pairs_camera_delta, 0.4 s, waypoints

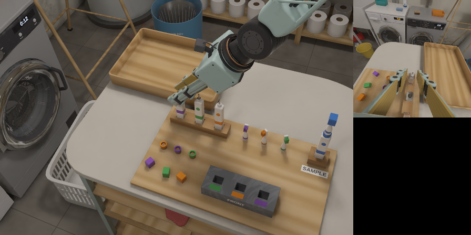R 9 -69 1108, -52 31 80, 40 -73 55, 36. Camera 1839, -8 -62 -78

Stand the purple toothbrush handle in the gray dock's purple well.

position x=+0 y=-1 z=-1 grip=-25
